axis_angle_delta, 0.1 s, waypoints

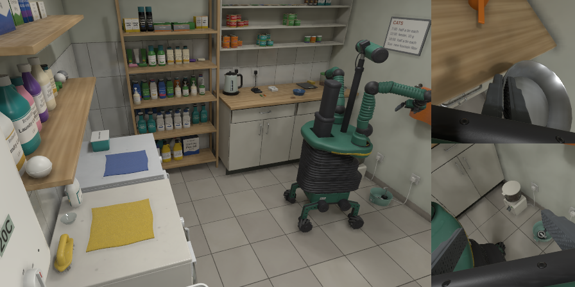R 344 -187 1096, 20 74 -65, 95 -31 -5, 110. L 310 798 982, 57 51 -64, 80 -51 32, 6. Base. Camera -1165 -1897 1806, 8 88 -47, 100 -9 1

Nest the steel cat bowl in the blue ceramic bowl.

right position: -0.4 0.8 0.3; rotation: -0.64 -0.75 -0.16 0.5
left position: -0.5 0.6 -0.4; rotation: -0.56 -0.80 -0.21 0.6; gripper: 0.0
base: -8.6 3.9 8.4
